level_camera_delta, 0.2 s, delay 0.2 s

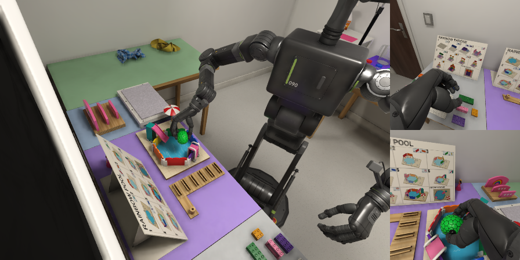R -2 751 724, 4 88 -47, -100 1 -7, 40, tips 15 16 124, 21 71 125, 4 71 126, -13 65 122, -27 66 109. L 419 620 286, -60 76 23, 36 0 93, 18, tips 15 -30 125, 21 -63 125, 4 -63 126, -12 -63 122, -27 -65 109. Base. Camera 884, 5 70 71, 100 -8 0

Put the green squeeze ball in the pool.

R507567527502501501484t500508499i500495499m500497499r500499500l500500500 L500500500500500500499t500500500i500500500r500500500l500500500 B500500500
